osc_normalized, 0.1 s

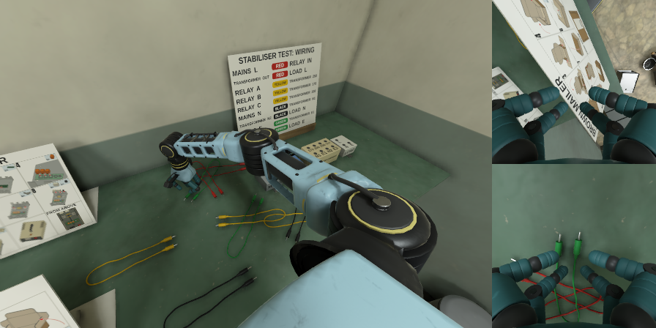R 602 -234 41, 0 0 -100, 91 41 0, 33, tips 19 -24 109, 19 24 109, -19 17 131, -19 -17 131. L 460 333 331, 0 0 -100, -67 74 0, 32, tips 19 24 109, 19 -24 109, -19 -17 131, -19 16 131. Base. Head -46 44. Camera 112 -58 626, 50 -52 -69, -72 -70 0

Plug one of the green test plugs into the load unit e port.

[-0.002, 0.031, -0.046, 0.000, -0.001, -0.055, 0.42, 0.000, 0.000, 0.000, 0.000, 0.000, 0.000, 0.000, 0.000, 0.000, 0.000, 0.000, 0.000, 0.000, -0.002, 0.001, 0.000, 0.000, 0.000, 0.43, 0.000, 0.000, 0.000, 0.000, 0.000, 0.000, 0.000, 0.000, 0.000, 0.000, 0.000, 0.000, 0.000, 0.000, 0.000, 0.000, 0.000]
